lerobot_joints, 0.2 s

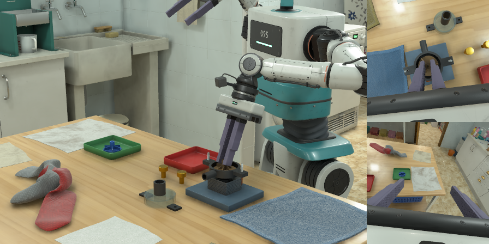R joints 99 124 -37 144 -63 74 19, 300 -361 394, 84 7 -54, 14 -98 10, 128. L joints 75 75 -75 122 -112 83 63, 460 356 107, 35 10 -93, 27 -96 0, 15. Torso joints 392. Base. Camera 1131 1721 668, -36 -89 -29, -93 38 -1
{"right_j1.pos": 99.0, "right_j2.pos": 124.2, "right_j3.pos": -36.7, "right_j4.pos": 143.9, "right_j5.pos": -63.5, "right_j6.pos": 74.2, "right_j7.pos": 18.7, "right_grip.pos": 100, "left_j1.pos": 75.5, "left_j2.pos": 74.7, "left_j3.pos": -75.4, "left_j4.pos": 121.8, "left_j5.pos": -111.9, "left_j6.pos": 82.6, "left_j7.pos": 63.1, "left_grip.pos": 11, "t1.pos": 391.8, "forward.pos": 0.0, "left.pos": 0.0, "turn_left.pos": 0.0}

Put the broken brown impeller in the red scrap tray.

{"right_j1.pos": 99.3, "right_j2.pos": 124.6, "right_j3.pos": -37.0, "right_j4.pos": 144.0, "right_j5.pos": -63.3, "right_j6.pos": 74.1, "right_j7.pos": 18.4, "right_grip.pos": 100, "left_j1.pos": 78.9, "left_j2.pos": 74.8, "left_j3.pos": -77.8, "left_j4.pos": 121.8, "left_j5.pos": -110.7, "left_j6.pos": 82.9, "left_j7.pos": 63.1, "left_grip.pos": 0, "t1.pos": 392.4, "forward.pos": -0.1, "left.pos": 0.0, "turn_left.pos": 0.0}
